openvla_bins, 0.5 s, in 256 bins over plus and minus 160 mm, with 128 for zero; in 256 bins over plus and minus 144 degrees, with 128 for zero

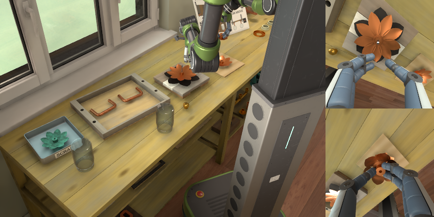R 338 -425 1889, -1 77 64, 100 -4 6, 12, tips 0 -15 145, 12 13 146, -12 14 146. L 141 -262 1714, -1 76 65, 29 -62 73, 23, tips 0 21 146, 12 -19 147, -12 -19 146. Base. Camera 1059, 1 -76 -64

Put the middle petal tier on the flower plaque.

128 128 129 128 128 128 0 128 128 128 128 128 128 128 128 128 128 128 128 128 128 128 46 128 128 128 128 128 128 128 128 128 176 34 126
